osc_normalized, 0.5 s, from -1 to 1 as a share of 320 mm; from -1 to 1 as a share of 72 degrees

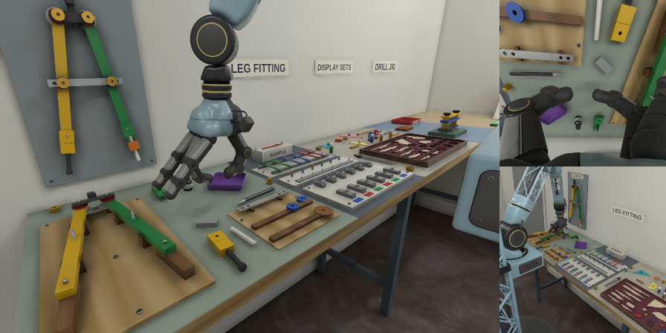R 590 227 85, 5 3 -100, 5 100 4, 31, tips 0 -28 158, 30 124 157, 0 26 160, -30 124 158. Camera 140 532 297, 71 -63 -33, -67 -74 -4

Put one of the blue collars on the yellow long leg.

[-0.253, -0.244, -0.004, -0.007, 0.025, -0.023, 0.59, 0.000, 0.000, 0.000, 0.000, 0.000, 0.000, 0.000, 0.000, 0.000, 0.000, 0.000, 0.000]
